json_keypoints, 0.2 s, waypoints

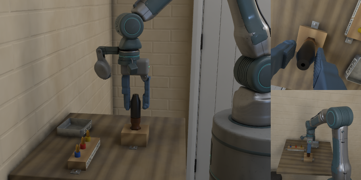R 366 313 121, -1 0 -100, 95 31 -1, 41. Camera -118 1258 449, 43 -87 -25, -90 -44 0
{"arm": {"points": [367.9, 312.9, 241.2, 337.6, 303.4, 121.5, 395.2, 322.2, 120.8]}}

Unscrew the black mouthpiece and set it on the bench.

{"arm": {"points": [368.6, 303.0, 240.8, 338.0, 309.9, 121.1, 396.7, 295.3, 120.6]}}
